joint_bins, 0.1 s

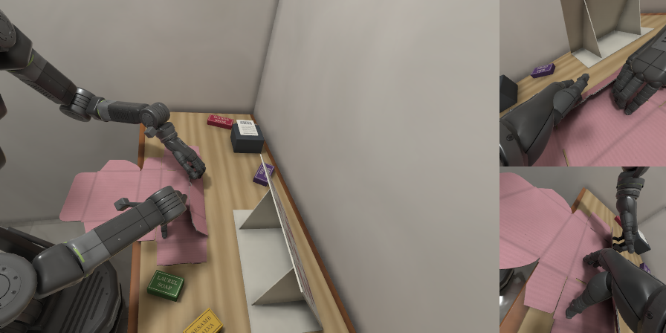R joints 61 15 -79 70 91 -54 -53, 465 50 27, 1 3 -100, -8 100 3, 96, tips 14 -12 123, 21 106 124, 3 107 126, -13 107 122, -28 104 102. L joints 16 31 -17 103 39 -64 25, 485 198 51, -1 -34 -94, -100 6 -2, 0, tips 65 -96 80, 24 -77 104, 5 -86 111, -14 -83 106, -32 -69 91. Torso joints 311. Base. Camera 576 -461 716, 14 75 -65, 98 -2 19

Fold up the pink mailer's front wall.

128 128 128 128 128 128 128 255 128 128 128 128 128 128 128 128 128 128 128 128 128 128 128 128 128 128 128 128 128 128 0 128 128 128 128 128 128 128 128 128 128 128 128 128 128 128 128 128 128 128
